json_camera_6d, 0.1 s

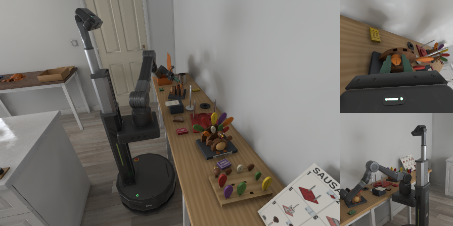R 90 -319 1664, 77 59 -26, -16 -21 -96, 28. Base. Camera 744, -5 -84 -53
{"arm": {"position": [0.090, -0.319, 1.664], "rotation": [0.622, -0.779, 0.071, -0.157, -0.214, -0.964], "gripper": 0.028}, "base": [0.000, 0.000, 0.000]}

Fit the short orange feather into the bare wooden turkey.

{"arm": {"position": [0.090, -0.319, 1.664], "rotation": [0.623, -0.779, 0.071, -0.157, -0.213, -0.964], "gripper": 0.039}, "base": [0.000, 0.000, 0.000]}
